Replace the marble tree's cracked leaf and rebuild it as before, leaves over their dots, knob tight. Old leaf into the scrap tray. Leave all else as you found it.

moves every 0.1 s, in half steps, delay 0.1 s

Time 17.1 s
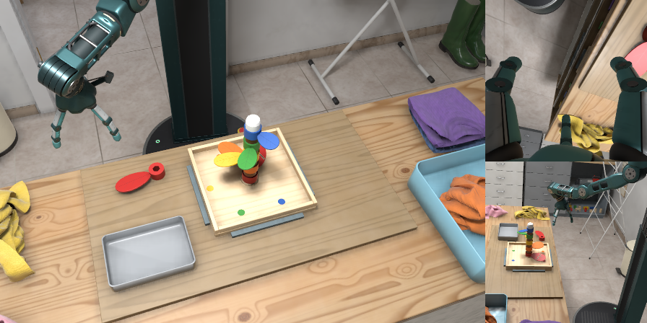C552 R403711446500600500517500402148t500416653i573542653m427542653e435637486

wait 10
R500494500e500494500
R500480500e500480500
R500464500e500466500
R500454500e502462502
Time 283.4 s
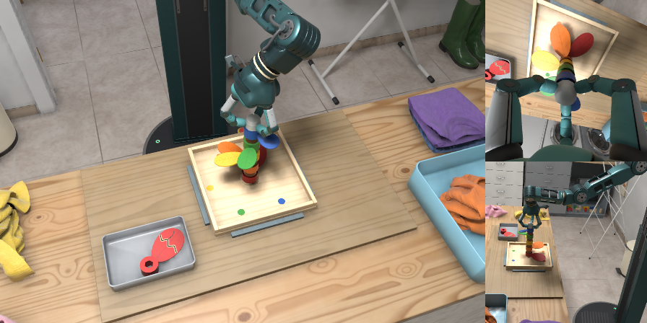C552 R507679420500600500600500504028t500477636i519511635m481511636e497619481

R498498498500528500500
hold
hold
Rt500505497i494496496m506496496
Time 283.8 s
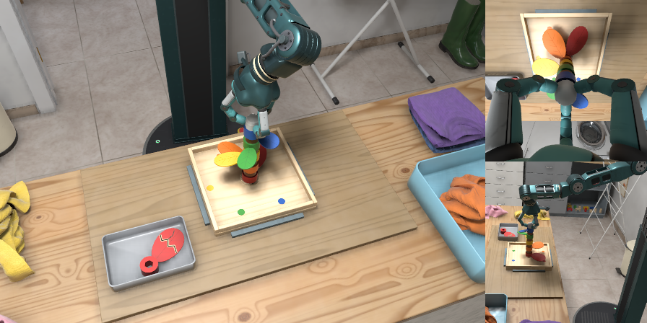C552 R507679420499600501598501479028t500477636i519511635m481511636e499607475

R498498500500496500500t500502499i498498499m502498499
R500498500500484500500t500499500i501500500m499500500
R500498500500468500500
R500500500500442498500t500498500i501501500m498501500
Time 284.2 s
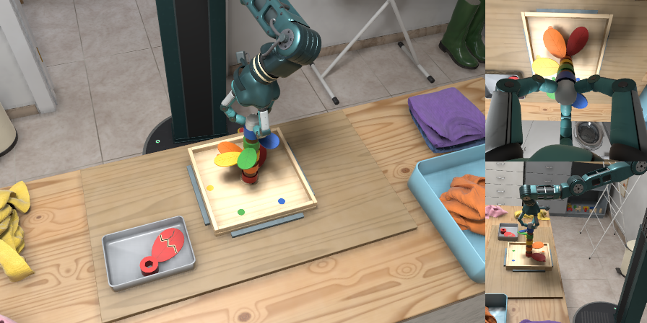C552 R507678420499600501599501484029t500476636i520512636m481511636e498611477

R500500500500420498500
R500500502500404500500
R500500502500392500500i500500499
R498502500500384500500
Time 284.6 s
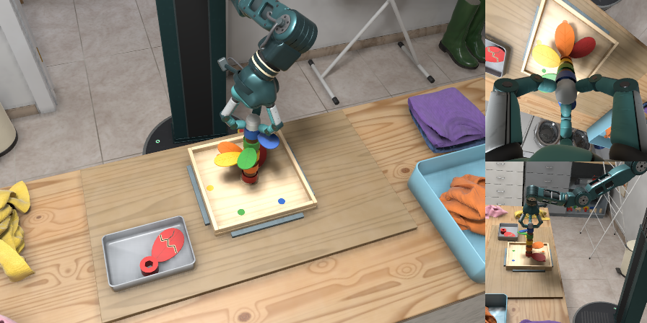C552 R507678420500600501593499538033t500475636i522513636m479512636e496627486

R498500500500382500500
R498500500498382500500
R498500500498380500500
R498500500500402500500
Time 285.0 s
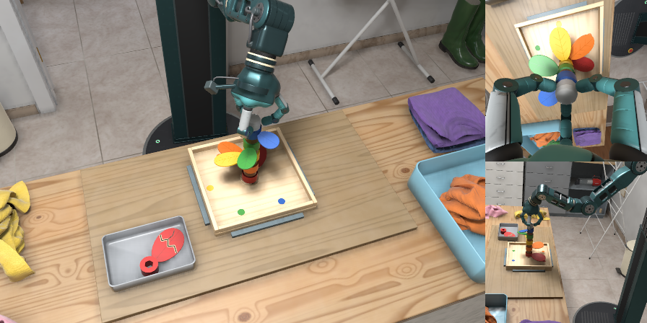C552 R507678420500600501530499595034t500474636i522513636m479512636e488639495

R498498498500450500500
hold
Rm500500499
hold
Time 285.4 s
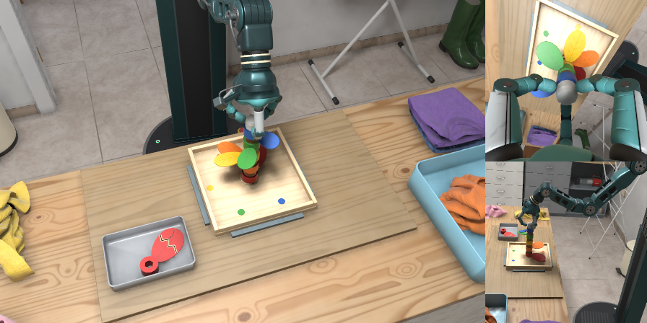C552 R507678420499600500485500599034t500474636i522513635m478512637e484642496

Rt500505500i500500501m501500500
Ri501500501m500500501
R500500500500508500500t500505500
R500500502500522500500t500500499i498499499m502499499
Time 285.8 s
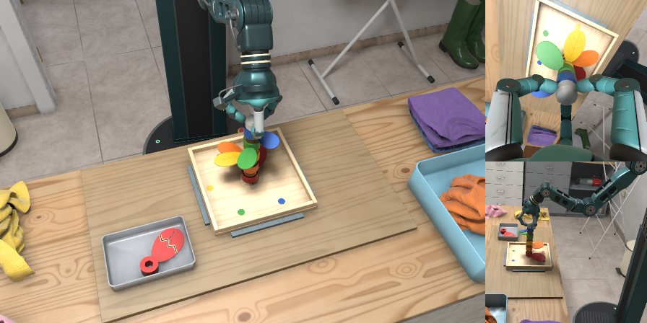C552 R507678420500600500485500599032t500477637i522513636m478512636e484642496

R500502502500548500500t500502498i495497498m505497497
R500502502500584500500t500504496i492495496m508495495
R500500502500610500500t500505497
R502498500500618500500t500504498i496497498m505497497
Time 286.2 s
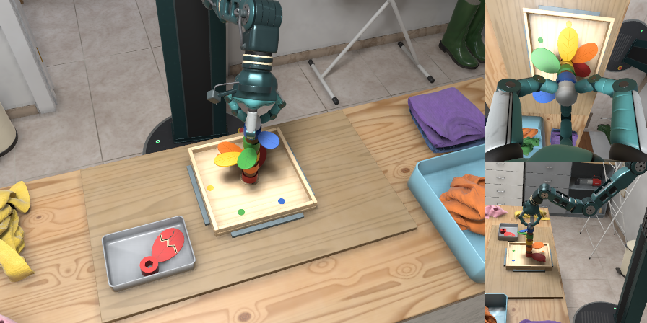C552 R507679420500600501522499598029t500478636i520511635m480511636e488640496

R502498500500618500500t500504498i495497497m506496497
R502498500500620500500t500505497i494496496m507496496
R502498500500610502500m507495496
R502496500500590502500m507495496
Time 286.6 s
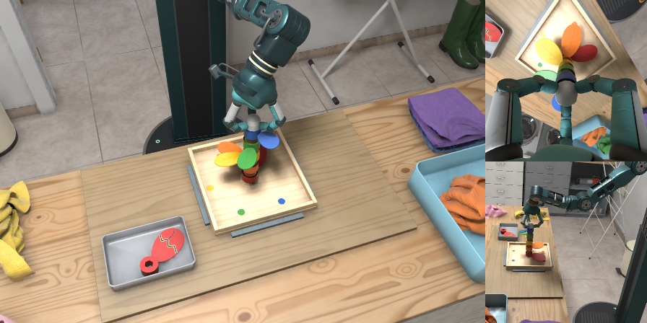C552 R507679420501600500590499544028t500478635i520511635m480511635e495629487

R502496498500574500500i494496496
R502498498500566500500
R502496498500544500500
hold
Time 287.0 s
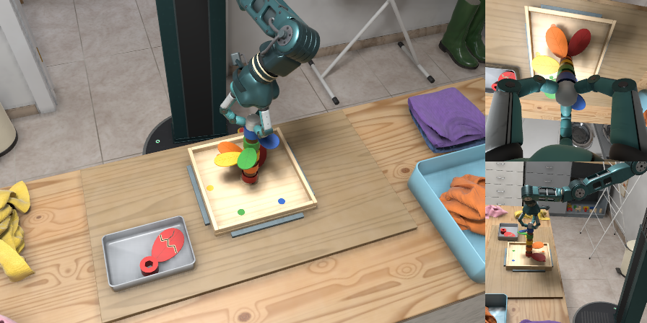C552 R507679420500600500599500486028t500478635i520511635m481511635e498613478

Rt500503498i497497498m504497497
Ri496497498m505496497
Ri496497498m504496497
Rt500501499i498499499m502499499
R502498500500498500500t500499500i500500499m499500500
R502498500500486500500i501501500
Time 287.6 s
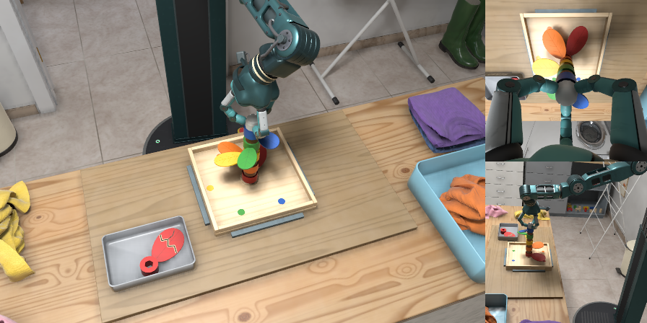C552 R507679420500600500598500479029t500478636i520512635m480511636e498609476

R502498500500468500500t500499500i501501500m499501500
R500500500500442500500
R500500500500418500500t500500499
R500502502500404500500
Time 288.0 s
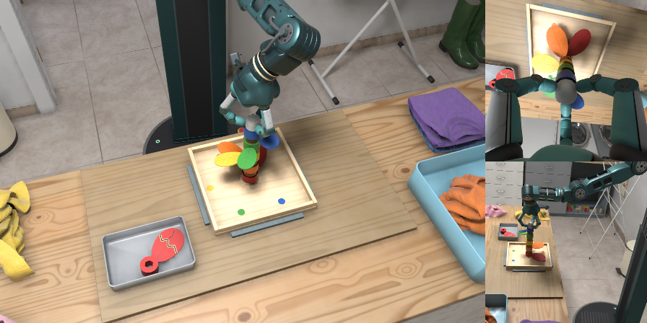C552 R507678420500600500600500503032t500475636i522512636m479512636e497618480

R500502502500392500500
R500500502500384500500
R498498500500380500500
R498500500500380500500
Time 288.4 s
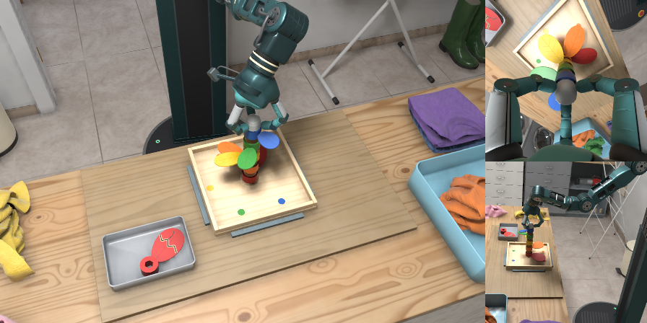C552 R507679420500600501568499573033t500475636i522513636m479512636e492635491

R498500500498380500500
R498500500498404500500
R498500500498452500500
R500500500500486498500
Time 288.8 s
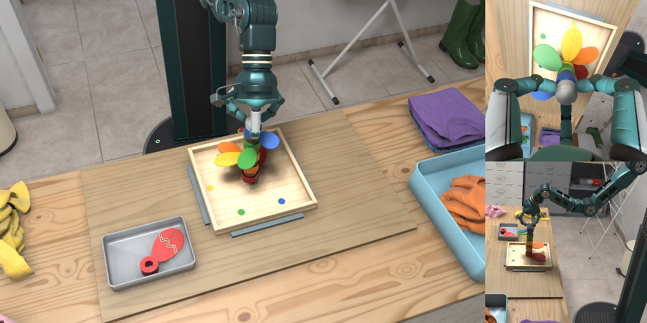C552 R507678420500600500492500600033t500475635i522513636m479512636e485642497

Ri499499499
hold
Rt500504501i501500501m504498500
hold
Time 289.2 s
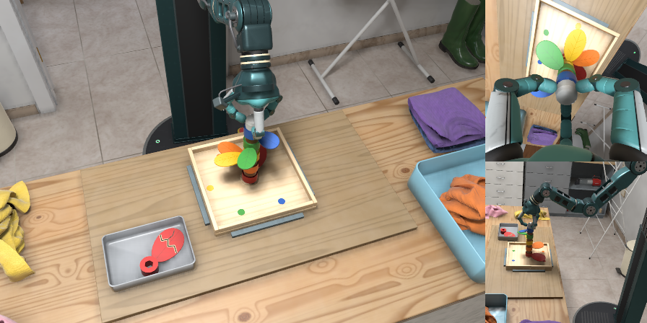C552 R507678420500600500485500599032t500476635i522512635m479512636e484642497

R500500500500508502500t500499501m500500501
R498500500500522502500t500502498i495497498m505497497
R498500502502548500500t500507495i489494493m511494492
R500500500502584500500t500508495i489494493
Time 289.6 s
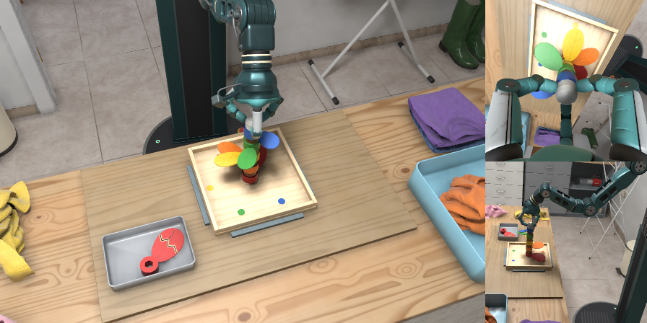C552 R507678420500600500497500600029t500477636i521512636m481511636e485642497

R500500500500610500500i492495495m509495494
R500498500498618500500t500508496i491495495m510494493
R500498500500620500500t500509495i489494494m512493492
R500498500500618502500t500510494i488493493m513492491
